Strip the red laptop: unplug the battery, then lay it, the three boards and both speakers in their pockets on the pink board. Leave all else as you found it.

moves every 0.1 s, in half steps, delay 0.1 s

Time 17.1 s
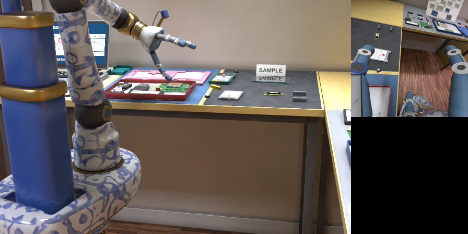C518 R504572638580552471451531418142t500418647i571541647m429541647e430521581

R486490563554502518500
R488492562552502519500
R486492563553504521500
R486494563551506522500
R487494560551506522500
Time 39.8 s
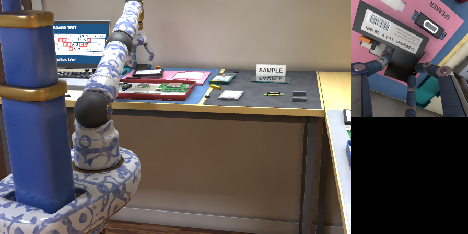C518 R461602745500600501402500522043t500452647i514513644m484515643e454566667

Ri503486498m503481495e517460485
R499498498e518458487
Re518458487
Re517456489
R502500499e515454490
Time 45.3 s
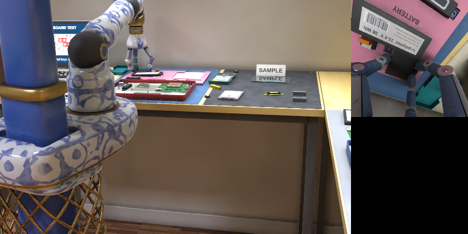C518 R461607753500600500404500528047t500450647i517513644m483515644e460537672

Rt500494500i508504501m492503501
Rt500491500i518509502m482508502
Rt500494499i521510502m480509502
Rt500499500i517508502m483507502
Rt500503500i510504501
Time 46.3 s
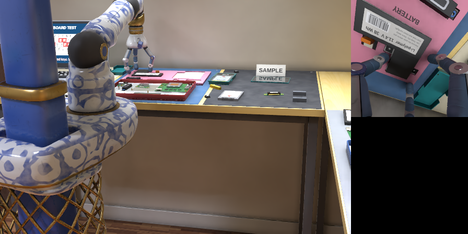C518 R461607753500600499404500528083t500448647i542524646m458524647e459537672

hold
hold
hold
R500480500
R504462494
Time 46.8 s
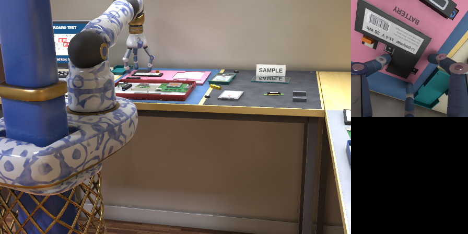C518 R461607753500600499404500528082t500451647i542525646m458524647e459537672

R517450467500508500500
R534448438500518500500t500503500i498498500m502498500
R547454414500526500500t500505500i496497500m504497500
R550468402500530500500t500505500
R555480395498532501500i495498500m505498500
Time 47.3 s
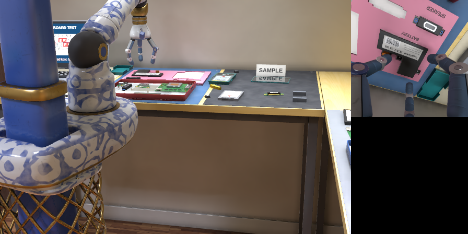C518 R468595739500600500409500541076t500454647i540523646m460523647e470514657

R555486395498532501500t500513497i483491496m517491496
R554492397498532501500t500504500i496498500m505498500
R555494395498532501500t500499500i502501500m498501500
R554498397498532501500i508504502
R556500396498532501500m494503501
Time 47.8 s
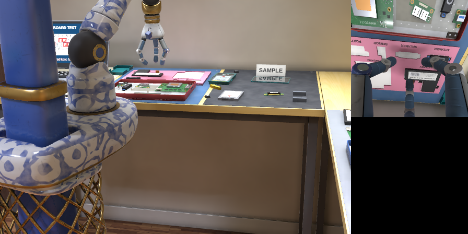C518 R482592712500600501424500565063t500459646i534520646m467519646e475496636

R554504397498532501500
R553508400497530499500
R548514412497526499500
R538518428498522501500
R523522453498514501500e510498479
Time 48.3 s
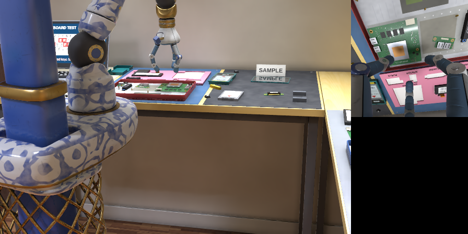C518 R496595688500600500444500583069t500457646i537521647m463521647e475488621

R513524476498508501500
R505516493
hold
hold
hold
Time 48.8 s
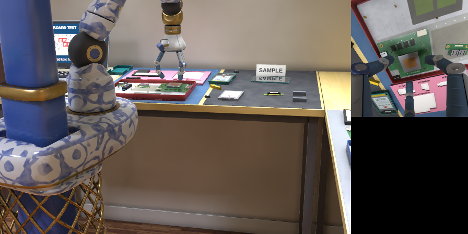C518 R499599683500600499448500586070t500457646i537521647m463521647e476489621

R500508500
R500518500502500499500
R503526501
R503526501
R500522500
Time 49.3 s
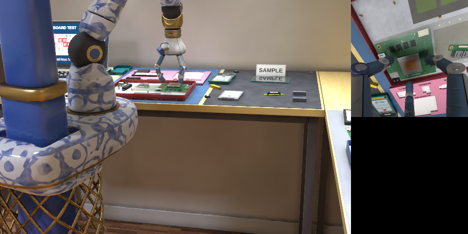C518 R499603683500600500448500586070t500457646i537521647m463521647e478491622

R498518501
R500512500
hold
R502502499
Rt500502501i497499500m503499500
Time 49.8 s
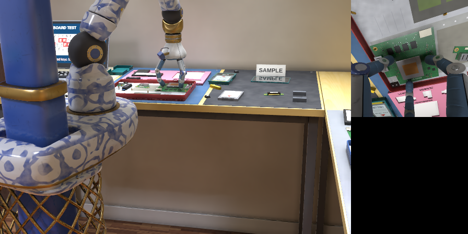C518 R499606683500600500448500586069t500457646i537521647m463521647e479492623

R500500500t500504501i496498500m505497500
Rt500505500i496498500
Rt500505500i496497500m505497500
Rt500506500i496497500m505497500
Rt500501500i496497500m502499500
Ri495498500m500500499
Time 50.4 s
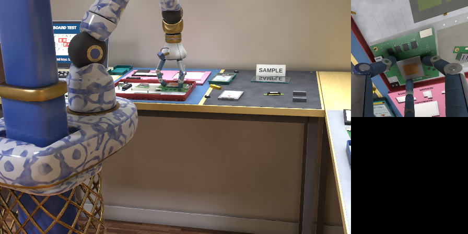C518 R499606683500600500448500586058t500463647i532518647m468519647e479492623

Ri495498500
Rt500505499i496498499m506496499
Rt500508498i494496498m509494498
hold
hold
hold
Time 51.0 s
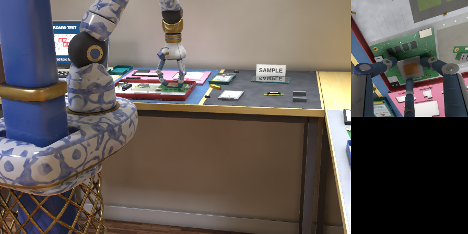C518 R499606683500600500448500586053t500464646i528516646m470518646e479492623

hold
hold
hold
Rt500505499i494497498m507496498
Rt500505499i494497498m507496498
Ri493496498m508496498
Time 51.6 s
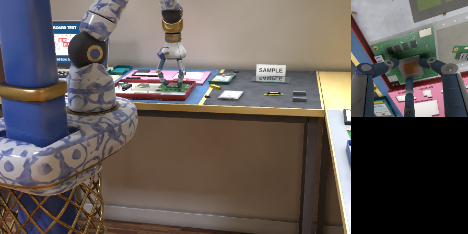C518 R499606683501600500448500586046t500469645i526515646m472516646e479492623

Rt500505499i492496497m509495497
Rt500506499i491495497m510494497
Rt500507498i490494496m512493496
Rt500508498i488494496m513493496
Ri487493495m514492495
Rt500509498i486492495m515491495
Rt500510497i485492494m516491494
Rt500511497i484491494m517490494
Rt500512496i483491493m518490493
Rt500513496i482490492m519489492
R499500498t500514495i481489491m520488491
R499492498t500515495i480489491m521488491
R499482498t500516494i479488490m522487490
R501472502500498500500i478488489m523486489
R504466516500486500500
R507464532500472500500
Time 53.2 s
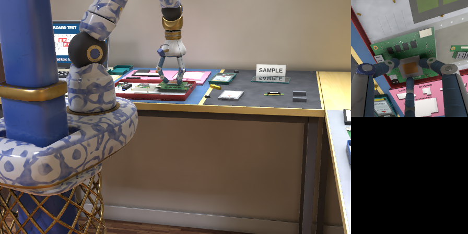C518 R499602683500600500447500585045t500468646i525515646m474517646e478490622

R513472549500458500500
R515480562500448500500
R516488568500442500500
R517492570500442500500
R517496570502442499500
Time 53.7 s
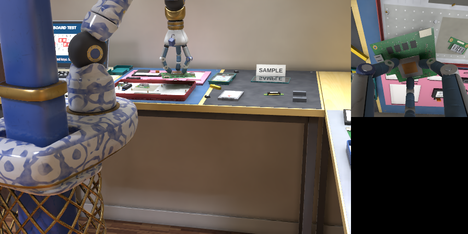C518 R503596698500600500416500555045t500468646i524515645m474517646e484498629

R517498570502440499500
R516500568502440499500
R516502568502442499500
R516506568502442499500
R516508568502442499500
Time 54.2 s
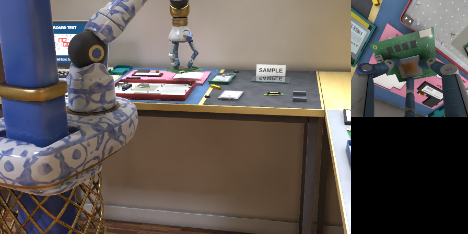C518 R507596716500600500400500504045t500468646i524515645m474517646e489512641

R516512568502442499500
R515514566502444499500
R513520558502452499500
R512524547501460497500
R507526532501474497500
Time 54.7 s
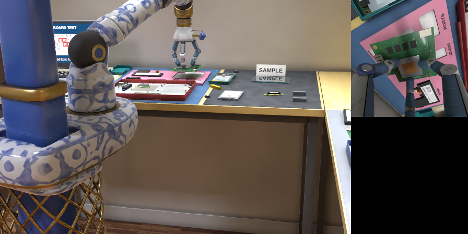C518 R510600732500600500410500457045t500468646i524515645m474517646e487530656

R504524516502486499500
R502514504
hold
hold
hold
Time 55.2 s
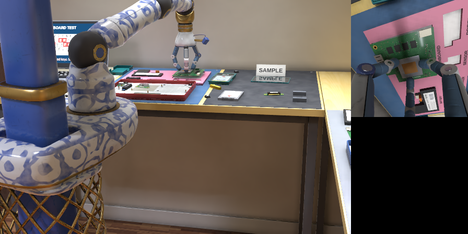C518 R511604735500600501414500449045t500468646i524515645m474517646e487534657

R499500498501498502500
R501500497502498504500
R500502496502498504500
R500504496502498504500
R499506498
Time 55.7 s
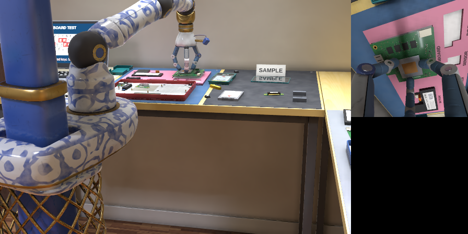C518 R511605735498600502415499448045t500468646i524515645m474517646e488534656

R500508500
R500508500
R500508500
hold
R500502500i480487490
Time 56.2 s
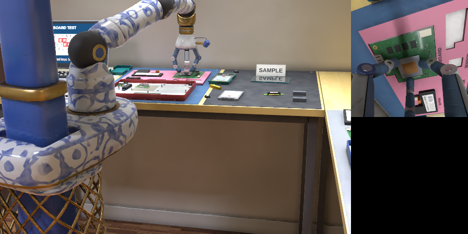C518 R511607735497600502415499447045t500468646i524515645m474517646e489534656

Rt500511496i487491494m515490493
R500498500t500500499i500499499m501497498
Rt500492501i510505501m491503501
Rt500491501i512506501m489504501
Rt500491501
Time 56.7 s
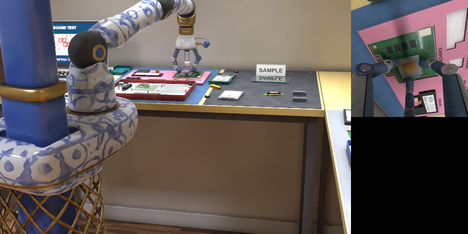C518 R511607735497600502415499447056t500462646i530518646m469518646e489534656

Rt500496500m495503500
Rt500499500i502501500
hold
hold
R500498500
hold
R500496500
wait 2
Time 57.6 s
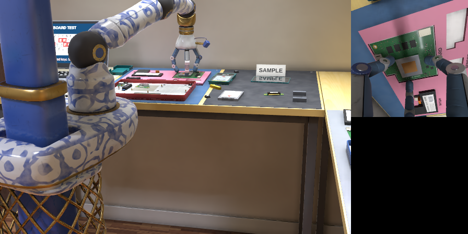C518 R511606735497600502415499447067t500459646i536521646m464521646e489534656

hold
R500484500
R496466496
R478454478500506500500
R457454454499514498500t500503500i498499500m502499500
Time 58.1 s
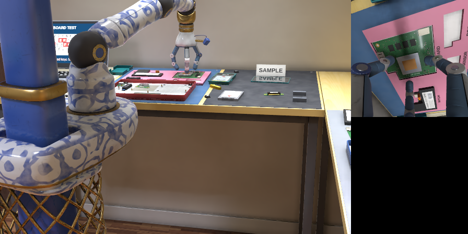C518 R510602734497600502415499448067t500459647i536521646m464521646e489529654

R440462434497520499500t500505500i496498500m504498500e508406431
R428474422497524499500
R423486417498526501500t500505500i496498500m504498500
R421492417496526502500t500505500i496498500m504498500
R421496417496526502500i496498500m504498500
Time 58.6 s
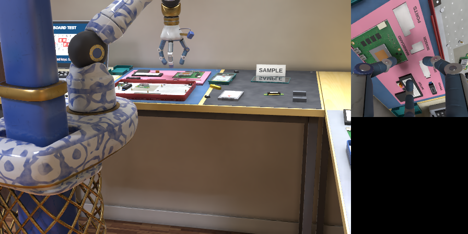C518 R494595716500600502406500465057t500464647i532519646m468519646e487505636

R421500417496526500500t500507498i491494498m509494498
R422504418497526499500t500501500i499499500m501499500
R426510423498524501500t500499500m500500501
R435516432498520501500t500497501i503502501
R448520445498516501500
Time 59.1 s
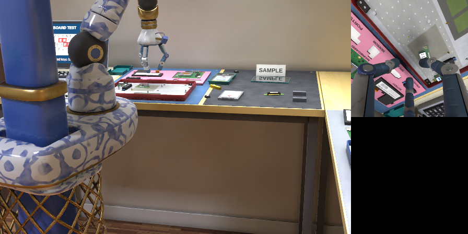C518 R474596695501600501401501487048t500468646i528516646m472516647e475490624

R468524467498510501500
R485524483
R496514496498502501500
hold
hold
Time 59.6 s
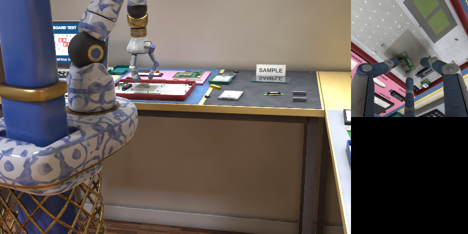C518 R468601689501600500400501494050t500467646i529516646m471517647e473488624

R500500500
R500502500
R500508500
R501516502
R501522502
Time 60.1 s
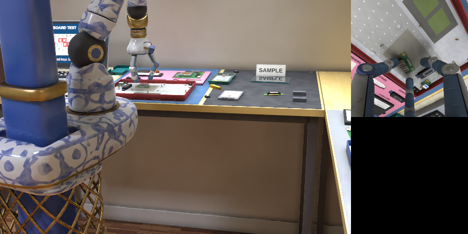C518 R468603689501600500400501493050t500467646i529516646m471517647e473489625

R500522500
R502518499
R502516499
R500512500
Rt500502500i498499500m504498499
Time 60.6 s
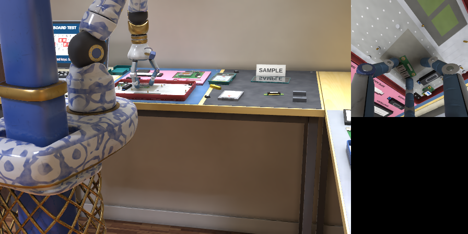C518 R468607689501600500400501493050t500467646i529516646m472516647e475491628

R500502500t500508500i493496500m505497500
R501502502t500510500i491495500
Rt500505500i496498500m504497500
R501502502500500500500t500499500i496498500m504497500
R502502504t500503499m502498499
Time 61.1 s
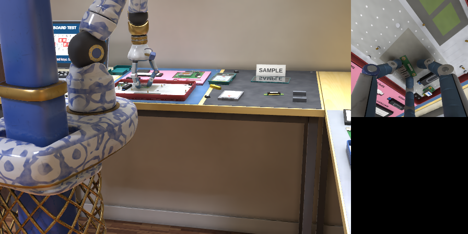C518 R468607689501600500400501494037t500473647i522513646m476514647e475491628

Rt500507498i495497498m505497498
hold
Ri496498498m504496499
hold
Rm503495499
R500498500
R500490500
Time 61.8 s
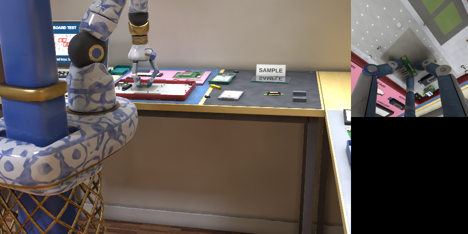C518 R469608690501600500400501494031t500475647i516510644m478515646e475492628

R501480502500502500500t500504499i501500501m502495499
R506468504500512500500t500503499
R514464506500524500500
R525470510500542500500
R533480513500556500500
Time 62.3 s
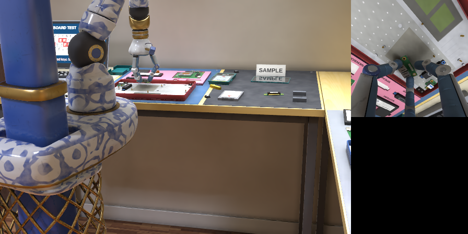C518 R471601691501600500400501506032t500475647i517510645m477515647e473489625

R538486517500562500500
R539488516500564500500
R538492514500564500500
R538494514502564499500e506508508
R538494514502566499500i499500499m504494498
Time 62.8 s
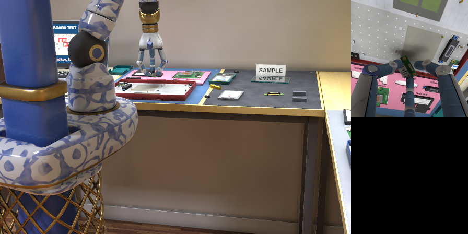C518 R480598695500600500419500559032t500475647i517510645m477515647e473490627

R538496514500564500500t500504499
R538496517500564500500
R539498516500564500500
R538498514501564497500t500505498
R538500514501564497500
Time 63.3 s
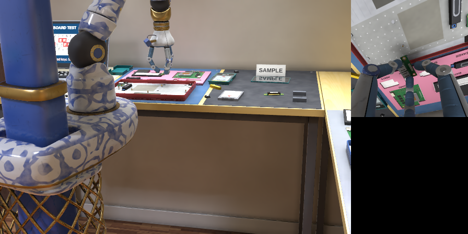C518 R491597699500600500466500594032t500475647i516510644m477514647e474493631

R538500514502564499500
R539500516500564500500
R539500516500566500500
R538502517502566499500
R538504514502564499500
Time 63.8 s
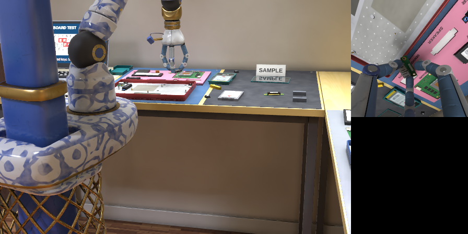C518 R501597703500600500524500597032t500475647i516510644m477514647e475497636

R538504514502564499500
R539506516500564500500
R539508516500564500500
R537510515500564500500
R536512514502562499500
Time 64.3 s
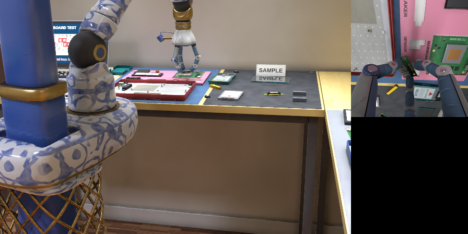C518 R511599707500600500574500567032t500475647i516510644m477514647e477502643

R533514513501556497500
R528518511501546497500
R517522507502530499500
R508522503500514500500
R504514500t500503499i501500500m504495498
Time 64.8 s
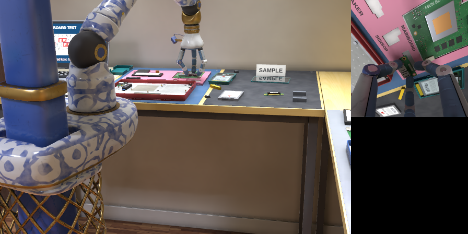C518 R517603710500600501594499533032t500475647i516510644m477514647e478508647

Rm503495498
R500498500502500499500
hold
hold
R499502503500498500500
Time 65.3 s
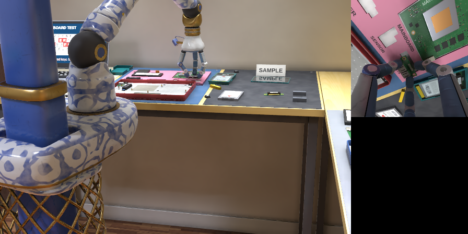C518 R518605710501600501595499532032t500475647i517510644m476514646e478508647

R497506504501494502500
R497508504499494503500
R499508503500496500500
R499508503500498500500
R498508501
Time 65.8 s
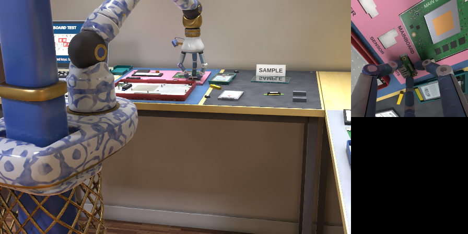C518 R517606711500600501594500535032t500475647i517510644m476514646e479509648

R500508500
R500506500
hold
Rt500502499m503497499
Rt500501500m501499500
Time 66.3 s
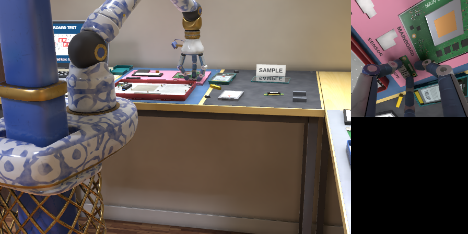C518 R517608711500600500594500535032t500475647i517510644m476514646e479510648

Rt500499500m499500500
R500498500t500499500i501501500m499501500
R500496500t500498500i502501500m498501500
Rt500498500i503502500m498501500
Rt500494500i507504501m495502500
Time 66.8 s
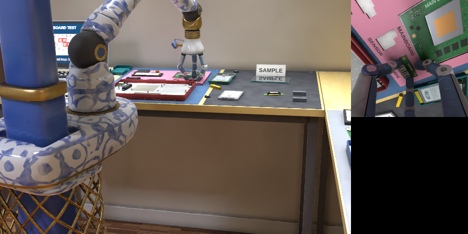C518 R517607711500600501594500535036t500473647i518510644m475515647e479510648

Ri508505502m497501500
Ri507504502
R500496500i505503501
R500480500
R495462498500502500500i502501500
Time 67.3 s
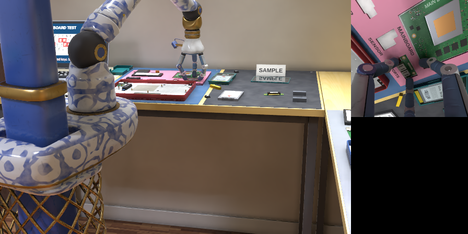C518 R517607711500600500594500535049t500467647i527516646m472517647e479509648

R466452486500512500500
R433450473500522500500t500503500i498499500m503498500
R410460462500530500500t500507498i493496498m507495498e446432458
R399474458498534501500t500503500i499499500m502499500
R396484456498534501500t500506498i493496498m507496497
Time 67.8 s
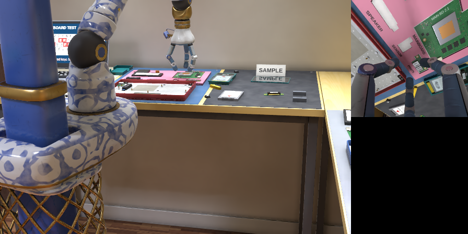C518 R503596705500600501598499519041t500471646i525514646m475514646e467495639

R393490455498534501500t500499501i502501501m498501501
R393494455498536501500
R396500456498536501500t500497501
R394504457498536501500
R396510456499536503500
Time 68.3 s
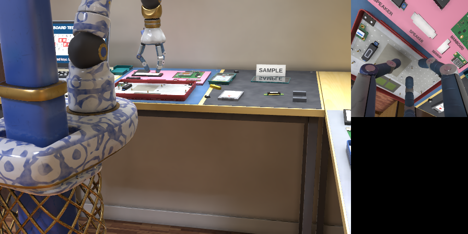C518 R475594693501600501599499487042t500471647i525515646m475514647e452484629

R407516461499530503500
R427520469500524500500
R453524481500516500500
R477524489498508501500
R492516497
